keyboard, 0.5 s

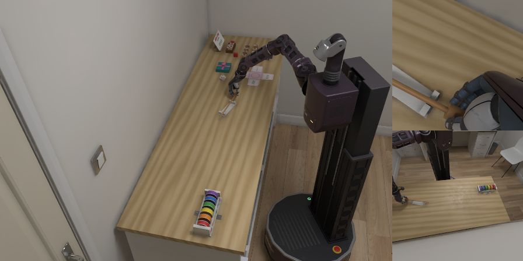R 144 1400 1874, 19 93 -32, -77 34 54, 17, tips 11 31 105, 19 60 107, 2 61 107, -8 34 56, -18 33 51. Base. Camera 2271, -4 67 74, 100 7 0

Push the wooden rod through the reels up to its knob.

> d1 r55 x15
